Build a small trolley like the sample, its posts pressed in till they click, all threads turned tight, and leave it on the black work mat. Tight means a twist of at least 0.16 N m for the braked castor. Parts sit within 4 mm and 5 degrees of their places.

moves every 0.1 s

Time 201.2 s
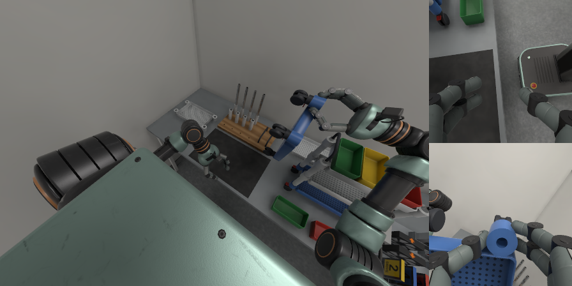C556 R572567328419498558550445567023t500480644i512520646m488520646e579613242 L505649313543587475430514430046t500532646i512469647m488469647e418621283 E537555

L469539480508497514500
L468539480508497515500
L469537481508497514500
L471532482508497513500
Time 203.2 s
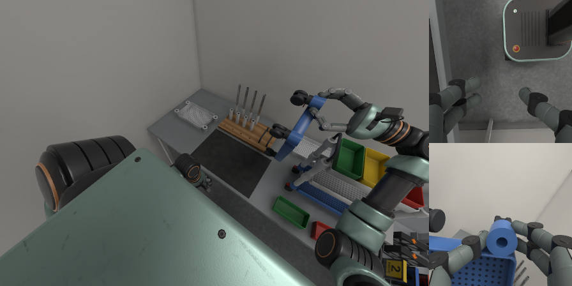C556 R571567328419497558550445567023t500480644i512520646m488520646e578613243 L484674302514599493431505427046t500532646i512469647m488469647e421621248 E537555

B497537500
B496545500
B495553500
B495559500
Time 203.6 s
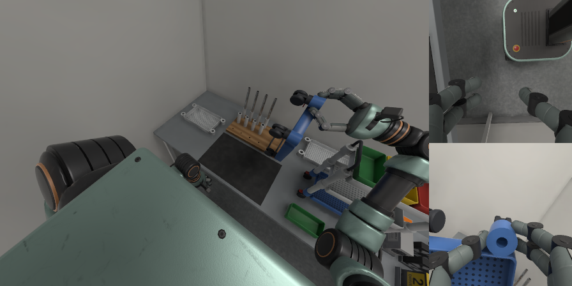C556 R571567328419498558550445567023t500480644i512520646m488520646e579613242 L484674302514599493431505427046t500532646i512469647m488469647e421621248 E537555

L499499499 B495564500
B494568500
B494571501
B494572501
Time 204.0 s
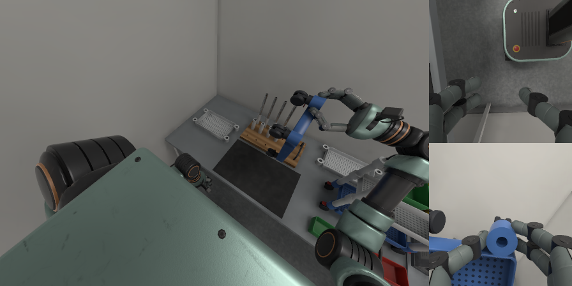C556 R572567328419498558550445567023t500480644i512520646m488520646e579613242 L485674301515599493431505427046t500532646i512469647m488469647e422621247 E537555

B494575500
B493575500
B493572500
B494567500
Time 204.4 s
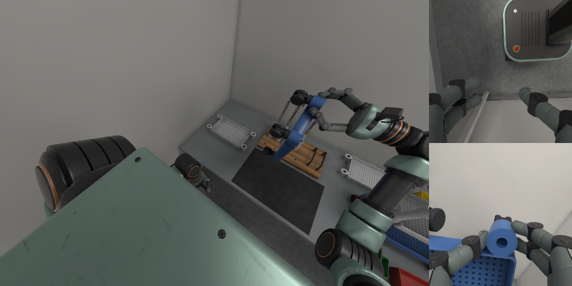C556 R572567328419498558550445567023t500480644i512520646m488520646e580613242 L485674301515599492431505427046t500532646i512469647m488469647e423621247 E537555

B495563500
R504498496501500501500 B495558500
B496551500
R501498497 B496545500
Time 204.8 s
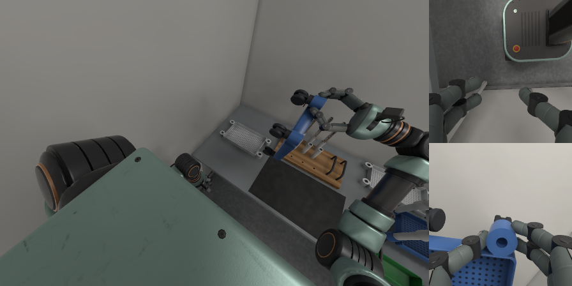C556 R572567328419497558550445567023t500480644i512520646m488520646e580613241 L485674301515599492431505427046t500532646i512469647m488469647e423621247 E537555

B497536501
L500499498501500500500 B497527501
R502498496 B499518500
B499509499
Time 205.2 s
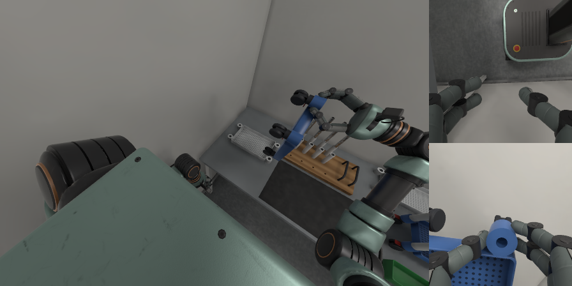C556 R572567328419497558550445567023t500480644i512520646m488520646e580613241 L485674301515599493431505427046t500532646i512469647m488469647e423621246 E537555

hold
hold
hold
hold
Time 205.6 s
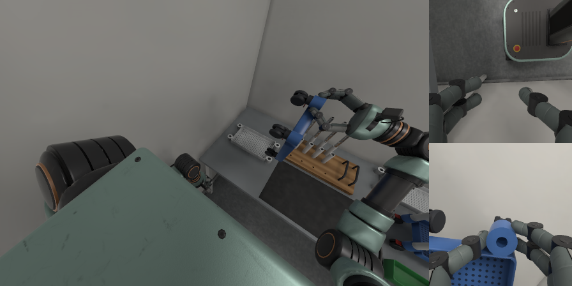C556 R572567328419497558550445567023t500480644i512520646m488520646e579613242 L484674302515599493431505427046t500532646i512469647m488469647e422621247 E537555

hold
hold
hold
hold
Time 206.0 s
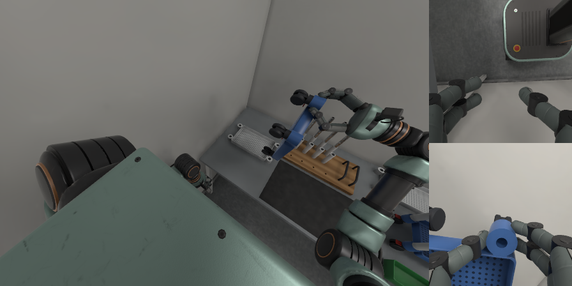C556 R572567328419497558550445567023t500480644i512520646m488520646e579613242 L485674301515599493431505427046t500532646i512469647m488469647e422621247 E537555

R500499498 E499500
E487500
E462500
E428500
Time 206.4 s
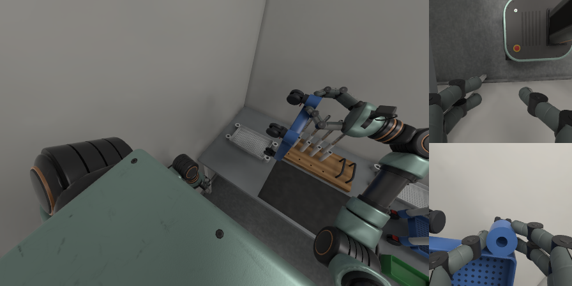C556 R567567331416497555547445569023t500480644i512520646m488520646e579613245 L481674301515599494435505425046t500532646i512469647m488469647e421621243 E535555

E394500
E369500
E355500
E357500
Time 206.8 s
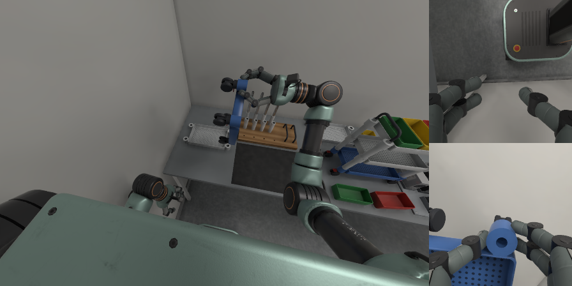C556 R514567351400497510509445583023t500480644i512520646m488520646e564613280 L452674284516599501477505403046t500532646i512469647m488469647e425621206 E507555

E372500
E400500
E437500
hold
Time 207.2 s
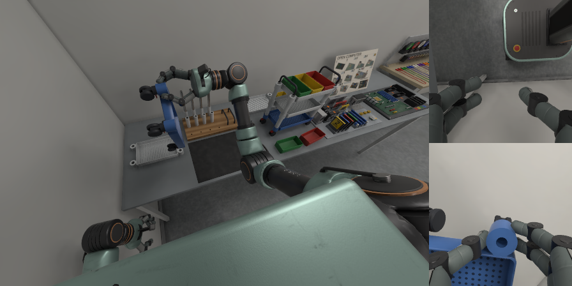C556 R458567345407497464471445578023t500480644i512520646m488520646e535613304 L433674257514599509523505403046t500532646i512469647m488469647e445621175 E480555

hold
Rt500532484i500470485
hold
hold
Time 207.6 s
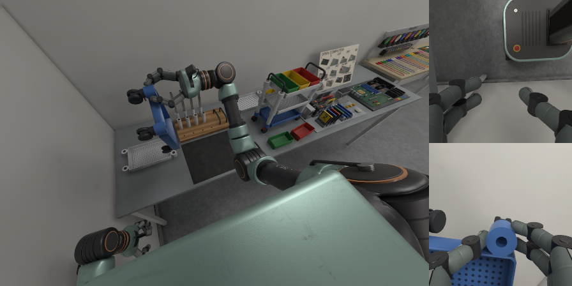C556 R454567343409497460468445577023t500480644i512520646m488520646e532613305 L432674254513599509528505404046t500532646i512469647m488469647e447621172 E478555

hold
R511501501
R522504505500501500500
R534508510500502500500
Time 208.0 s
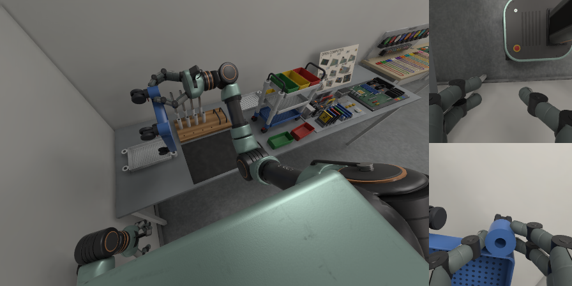C556 R456568343409497460468445577023t500479645i512519645m488519646e536614306 L432674254513599509528505404046t500532646i512469647m488469647e448621173 E478555

R542510512501503500500
R546512513501503500500t500534482i500472486
R546512513500503500500
R545511513500502500500
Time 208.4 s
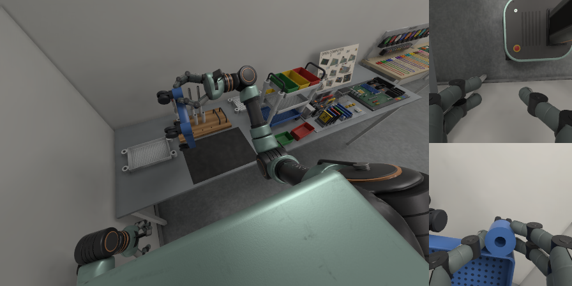C556 R474574349407498464471445578023t500479645i512519645m488519645e555615307 L432674254513599509528505404046t500532646i512469647m488469647e447620172 E478555

R546512512500503500500
R545512512500503501500t500531485i500475488m500477490
R546512511500503500500t500530486i500475489
R546511511500503500500t500525490i500479492m500482493
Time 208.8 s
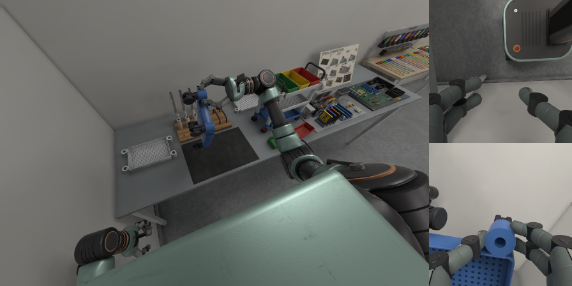C556 R493579355405499468474445579023t500479645i512519645m488519645e575612306 L432674254513599509528505404046t500532646i512469647m488469647e447621172 E478555

R546511511500504500500t500524490i500480492m500483493
R545510510500504500500t500526488i500479491m500481492
R546511509500504500500t500525489i500481492m500483494
R545511509500504500500t500527488i500479491m500482493
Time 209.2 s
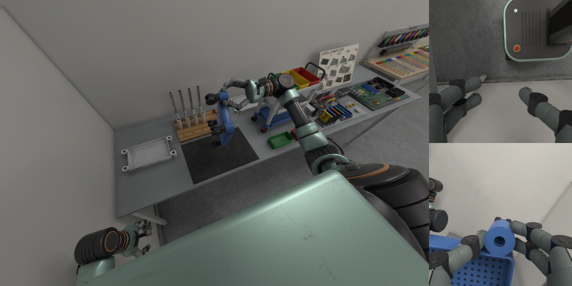C556 R512585360404499473478445581023t500478645i512519645m488519645e592606303 L432674254513599509528505404046t500532646i512469647m488469647e447621172 E478555

R546512509500504499500t500531485i500477489m500479491
R546511508500504499500t500534483i500474488m500476490
R545511507500505500500t500529486i500478490m500480492
R545512507500505500500t500527488i500479491m500482493
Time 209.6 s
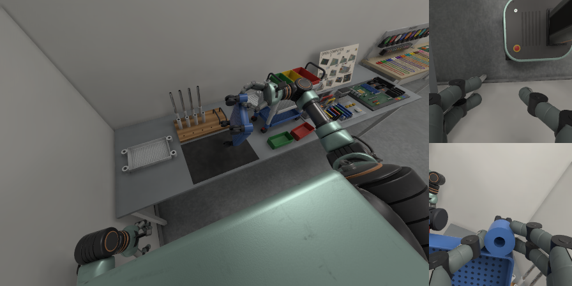C556 R531590365402500480483445582023t500478645i512519645m488518645e605598299 L432674254513599509528505404046t500532646i512469647m488469647e447621172 E478555

R546514506500506499500i500480491
R544514505500506499500
R543516504500506500500
R541519503500506500500t500526489i500481492m500483494
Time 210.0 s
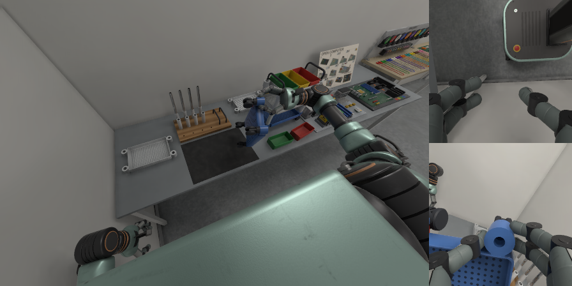C556 R550597368401501489490446583023t500478645i512519645m488519645e613591295 L432674254513599509528505404046t500532646i512469647m488469647e447621173 E478555

R536520502500507499500t500527487i500480491m500482493
R527518501500506499500t500527488i500480492
R518514499500504500500t500526489i500481492m500483494
R509507498501502500500
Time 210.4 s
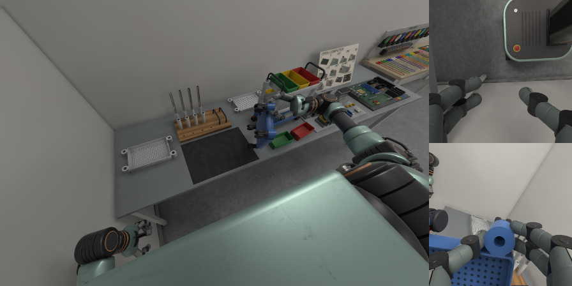C556 R561605370400502496496446584023t500478645i512519645m488519645e614589293 L432674254513599509528505404046t500532646i512469647m488469647e446621173 E478555

R502501498
R499498498500500500500
R498497498
hold
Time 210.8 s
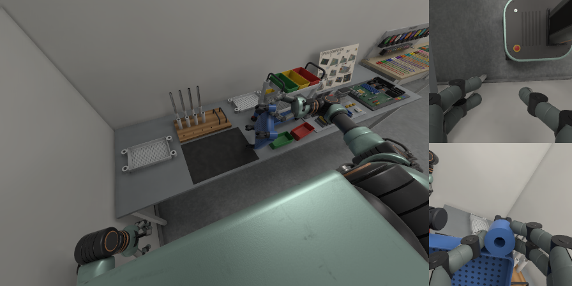C556 R563607369400502498497446584023t500478645i512519645m488519646e615589293 L432674254513599509528505404046t500532646i512469647m488469647e447621173 E478555

hold
Rt500528487i500480491m500482493
R499497498t500526489i500481493m500483494
R498496498
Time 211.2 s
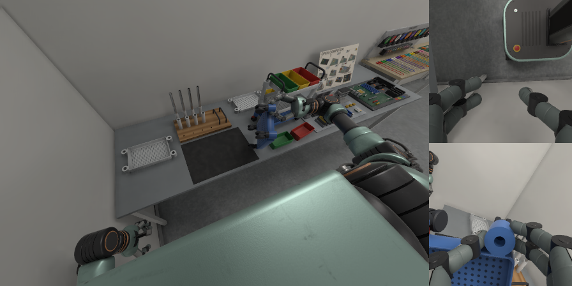C556 R563607370400502497497446584023t500478645i512519645m488519645e615589293 L432674254513599509528505404046t500532646i512469647m488469647e447621173 E478555

Ri500481492
hold
hold
R499498499 L499501499
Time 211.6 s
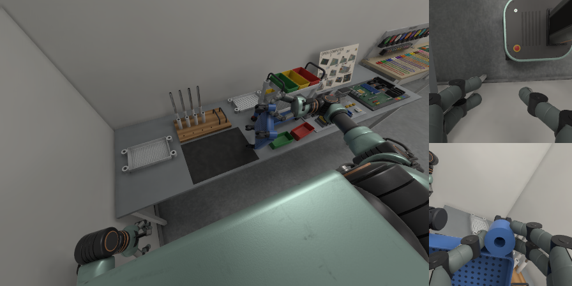C556 R563606369400502497497446584024t500478645i512519645m488519646e615589293 L432674254513599509528505404046t500532646i512469647m488469647e447621173 E478555

R499502499e500505500 L499505499e501505500
R499507498e500509500 L499509499e501510500
R499507498e501510500 L500509498e501511500
R499502498
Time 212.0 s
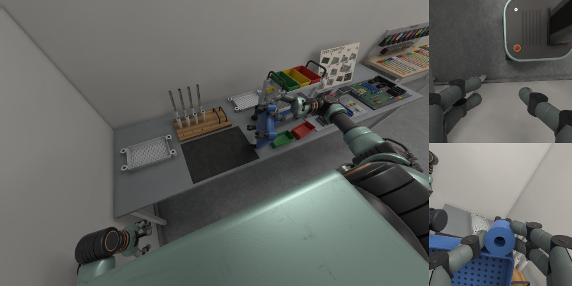C556 R563606370400502497497446584024t500478645i512519645m488519646e615589293 L432674254513599509528505404046t500532646i512469647m488469647e447621173 E478555

hold
hold
hold
R496498500501498498500
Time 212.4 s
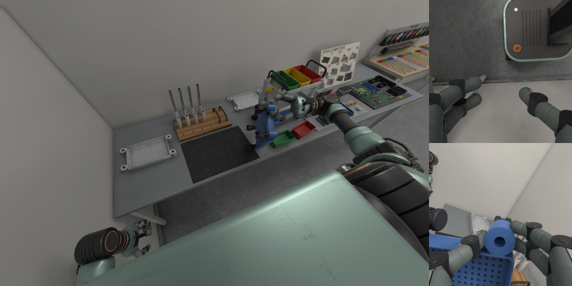C556 R562606370400502497497446584024t500478645i512519645m488519646e615589293 L432674254513599509528505404046t500532646i512469647m488469647e447621173 E478555

R489497501501496494500
R474496501501497489500
R459496500500498485500t500526488
R452498499499500484500t500528487i500480492m500482493
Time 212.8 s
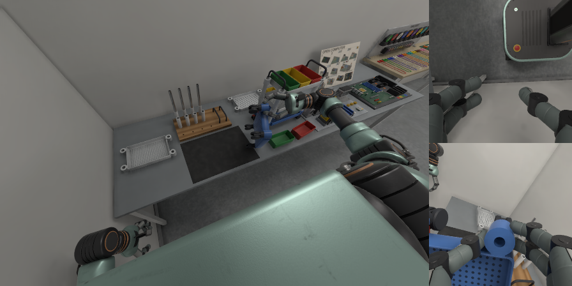C556 R553606370401516493486447583023t500478645i512519645m488519646e614589295 L432674254513599509528505404046t500532646i512469647m488469647e447621172 E478555

R449500499500500483500t500531484i500477490m500479492
R449504499500500483500t500534481i500474488m500477490
R450507500500500483500t500536480i500473487m500475489
R451510501499501483500
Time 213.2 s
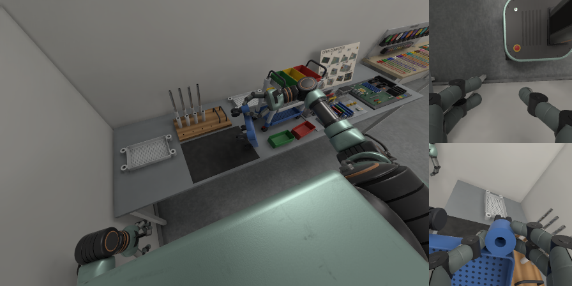C556 R533609371408539493473452583023t500479645i512519645m488519646e607596299 L432674254513599509528505404046t500532646i512469647m488469647e447621173 E478555

R452513501499501482500t500534481
R452516500500501482500
R455519500500500482500
R457522500500500483500
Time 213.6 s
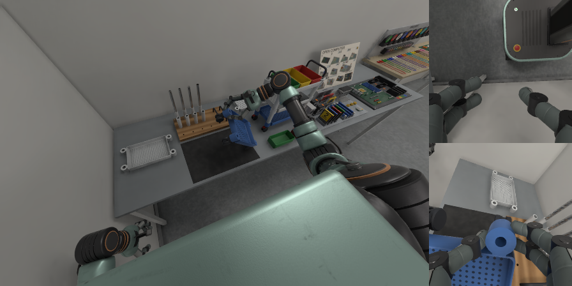C556 R514616371420560493463460584023t500479644i512520645m488519646e586608306 L432674254513599509528505404046t500532646i512469647m488469647e447621173 E478555

R459524500499500483500 L500499499
R460527500499501482500
R461530501500501482500
R464533500500500482500
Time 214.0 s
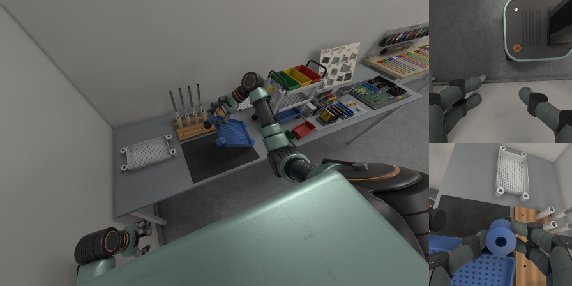C556 R497627372437577493455471584023t500480644i512520645m488519646e559614308 L432674254513599509528505404046t500532646i512469647m488469647e448621173 E478555

R466535500500500482500
R469537500500500482500
R470539500500500482500
R473540500500500482500
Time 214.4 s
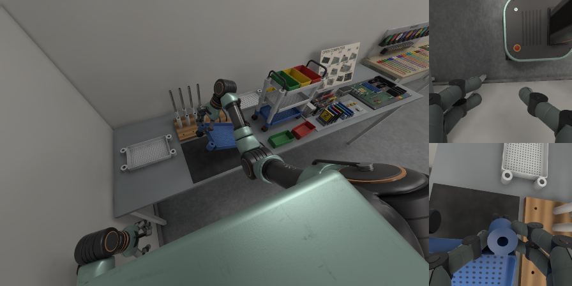C556 R483642372458590492449484584022t500480644i512520646m488519645e536613307 L432674254513599509528505404046t500532646i512469647m488469647e448621173 E478555

R476542500500500482500
R480542500500500483500
R483541500500500483500
R488535501500500486500
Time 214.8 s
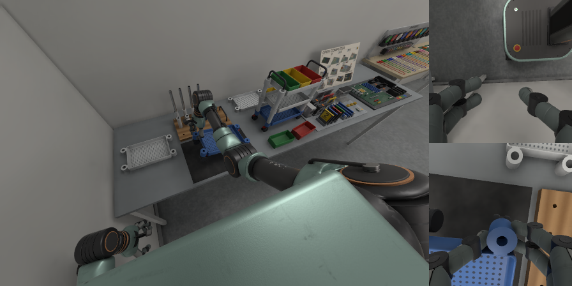C556 R474659372482598491446498584022t500480644i512520646m488518645e521607307 L432674254513599509528505404046t500532646i512469647m488469647e448621173 E478555

R492528501500500489500
R496521500500501492500
R498515499500501494500i500471486m500477491
R500510499500500496500
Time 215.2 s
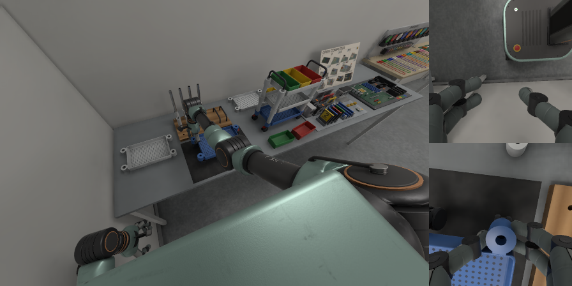C556 R471669372494599492447504585022t500480644i512520646m488518645e516600310 L432674254513599509528505404046t500532646i512469647m488469647e448620172 E478555

R500507500499500497500
R501504499499500498500
R502500499
hold
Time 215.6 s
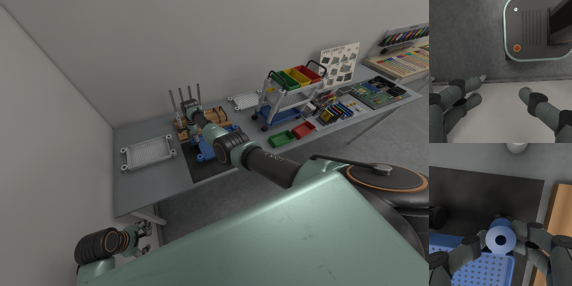C556 R470671373497600492447505584022t500480644i512520646m488517644e514597312 L432674254513599509528505404046t500532646i512469647m488469647e448621173 E478555

hold
R501500499t500526487i500478490m500483494
R499498498t500509497i500492498m500494499
R499489498t500499500i500501500m500501500
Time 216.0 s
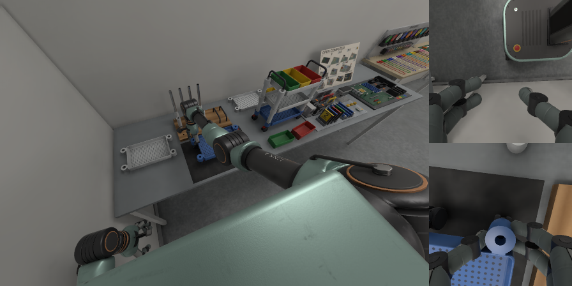C556 R470671373497600492447505584023t500478645i512520646m488518645e514597312 L432674254513599509528505404046t500532646i512469647m488469647e447621173 E478555

R499479499498501501500
R496473503498504507500
R493475507497508514500
R492482510497511519500i500501500m500502501
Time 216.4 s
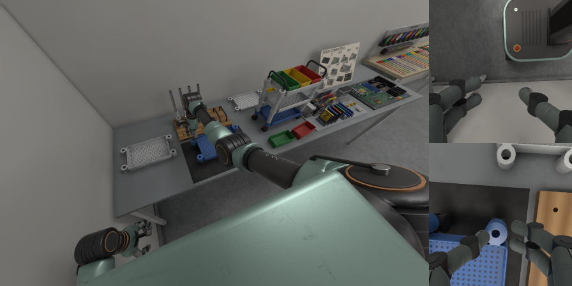C556 R467662375484598490453501588024t500478644i512521646m488518644e516599312 L432674254513599509528505404046t500532646i512469647m488469647e448621173 E478555

R490487513497513523500t500499501i500501501m500503502
R490492513498514524500t500498501i500502501m500504502
R490494512500515523500
R491496511501515523500
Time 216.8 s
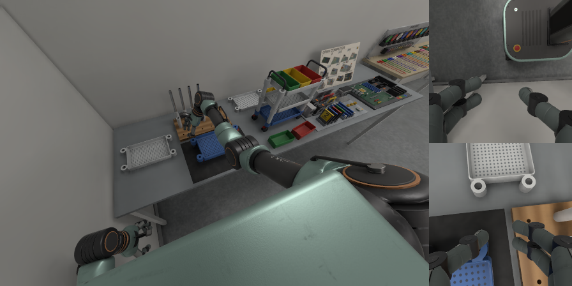C556 R462658380452588495473491596028t500477645i512522647m488522646e523604312 L432674254513599509528505404046t500532646i512469647m488469647e447620172 E478555

R494499511502515523500
R499500513503516523500m500501500
R504500513503517522500
R510501514503517522500
